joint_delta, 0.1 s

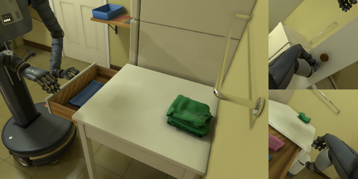R joints 49 60 -87 135 -12 -74 91, 469 -185 884, 44 1 -90, 90 3 44, 51, tips 15 14 125, 21 80 125, 4 80 125, -13 80 122, -28 83 110. L joints -5 28 -66 83 -113 -76 132, 375 107 720, 93 -8 -37, -37 3 -93, 0, tips 13 -37 123, 21 -45 124, 4 -48 124, -12 -51 122, -27 -53 110. Torso joints 685. Base. Camera 1050 -684 1422, -27 74 -61, 93 36 4

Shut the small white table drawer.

R501499501496503503500499t500501500i500499500m500499500r500500500l500500500 L527488509480515523506500t501496499i502493502m500499501r500500500l500500500 B500500500
